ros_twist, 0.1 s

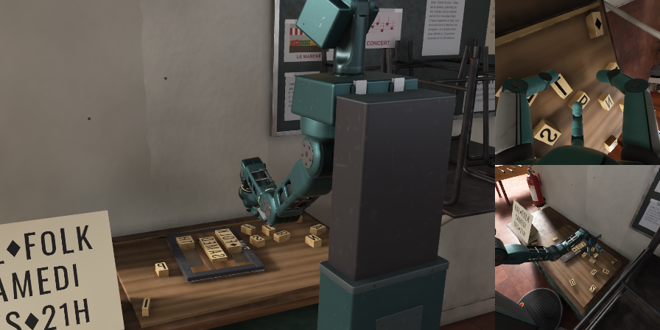R 665 -190 80, 3 -62 -78, -84 -44 31, 69, tips 0 -43 153, 37 21 152, -37 21 152. Base. Camera -847 669 765, 86 -43 -28, -45 -89 1

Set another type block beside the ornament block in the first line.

twist: {linear: {x: 0.010, y: -0.006, z: -0.066}, angular: {x: 0.04, y: 0.01, z: 0.00}}
gripper: {position: 0.069}
thumb: {thumb_x: 0.000, thumb_y: 0.000, thumb_z: 0.000}
index: {index_x: 0.000, index_y: 0.000, index_z: 0.000}
middle: {middle_x: 0.000, middle_y: 0.000, middle_z: 0.000}
cmd_vel: {linear: {x: 0.000, y: 0.000}, angular: {z: 0.00}}
